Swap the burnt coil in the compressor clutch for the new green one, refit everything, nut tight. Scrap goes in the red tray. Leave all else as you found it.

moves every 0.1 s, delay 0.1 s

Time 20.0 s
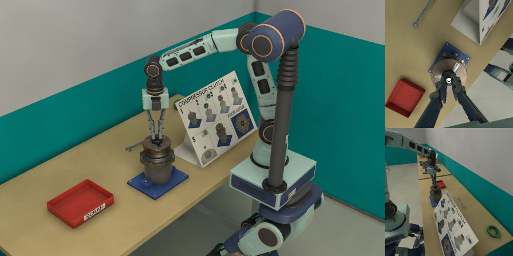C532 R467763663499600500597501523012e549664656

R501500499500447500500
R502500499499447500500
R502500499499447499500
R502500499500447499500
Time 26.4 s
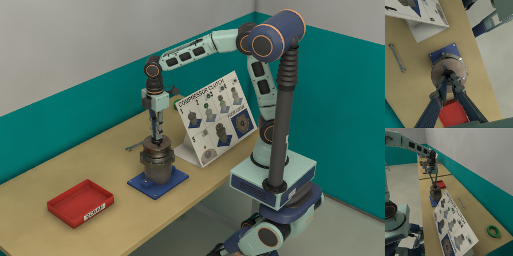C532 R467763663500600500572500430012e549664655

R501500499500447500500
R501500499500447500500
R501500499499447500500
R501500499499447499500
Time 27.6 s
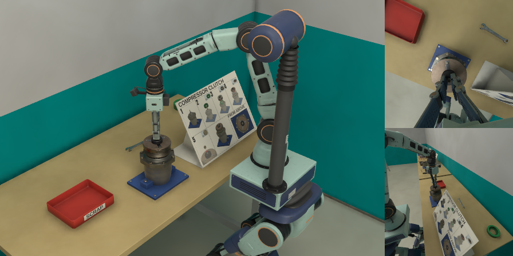C532 R467763663500600500492500600012e550664659

R502500500500447500500
R502500500500447500500
R502500500500447500500
R502500500500448500500
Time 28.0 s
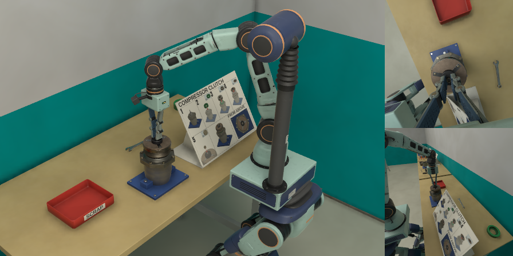C532 R467763662499600500423500563012e550664660

R501500500500447500500
R501500501500447499500
R501500501500447499500
R501500501499447500500
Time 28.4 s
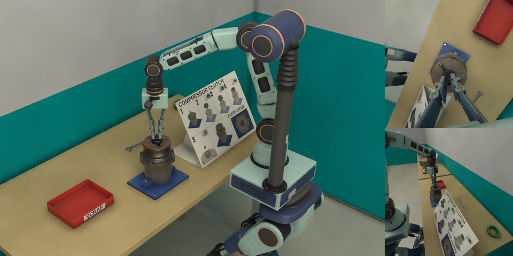C532 R467763662500600500401500488012e550665662

R501500501499447500500
R501500500500451500500
R501500500500469500500
hold
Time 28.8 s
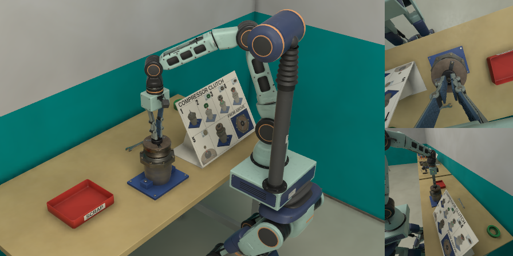C532 R467763663500600500435500424012e550665664

hold
hold
R501500500500500500510
R501500500500500500507
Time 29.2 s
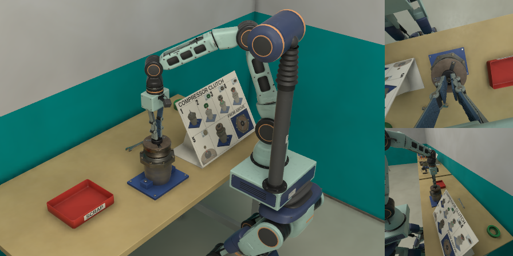C532 R467763663500600500437500422013e550665664

hold
R499500500
R499500500500512500500
R500500500500534500500
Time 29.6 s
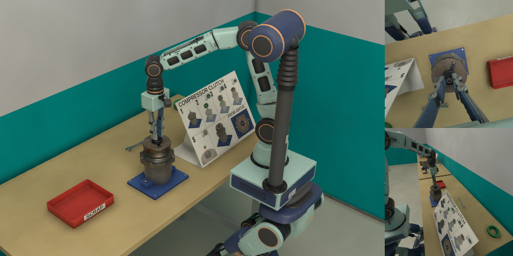C532 R467763663500600500436500423020e550665664

R500500500500548500500
R500500500500552500500
R500500500501553499500
R500500500501553499500
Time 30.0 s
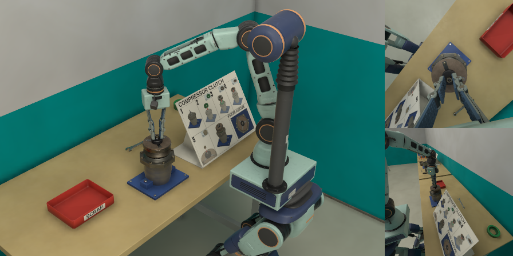C532 R467763663500600500401500484020e550664662

R500500500500553500500
R500500500500553500500
R500500500501553500500
R499500500501553500500
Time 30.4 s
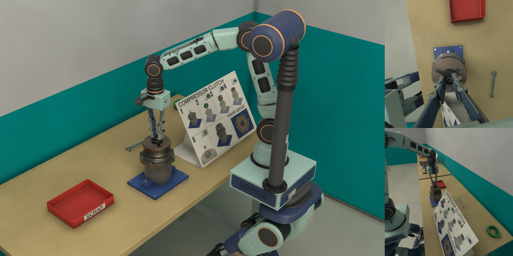C532 R467763663500600500420500560020e550664661

R500500500500553500500
R500499500500553500500
R500500500500553499500
R500500500500553499500
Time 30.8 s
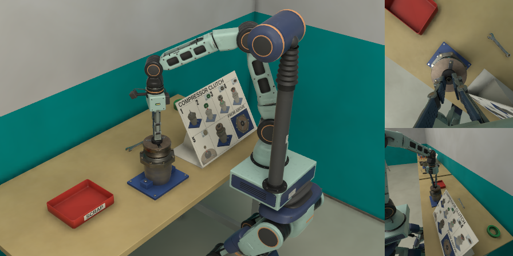C532 R467763663500600500488500599020e550664659

R500500500500553500500
R500500500501553500500
R500500500501553500500
R500500500500553500500
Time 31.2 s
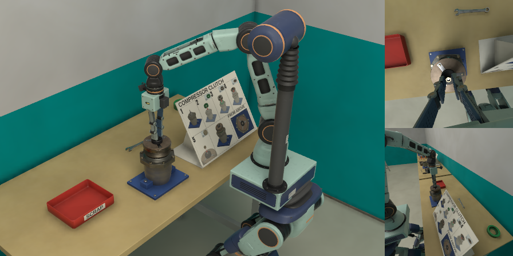C532 R467763663500600500564500577020e549664658

R500500500500553500500
R500500500501553500500
R500500500501553500500
R500500500500553500500
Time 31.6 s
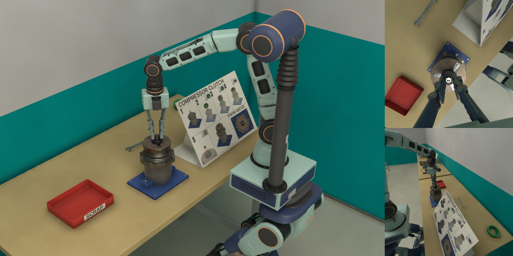C532 R467763663500600500600500508020e549664656

R500500500500552500500
R500500500500552500500
R500500500500554500500
R500500500501554500500
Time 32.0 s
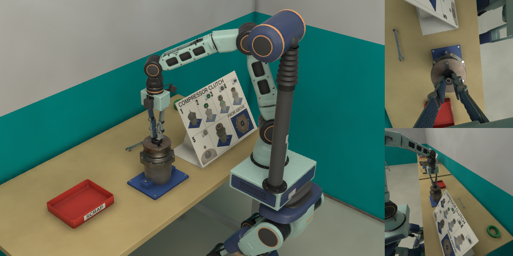C532 R467763663500600500575500434020e549664655

R500500500501541499500
R500500500500519500500
hold
hold
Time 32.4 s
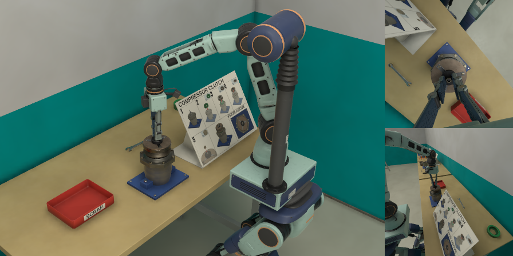C532 R467763663500600500536500407020e549664654

R500500500500500500488
hold
hold
hold
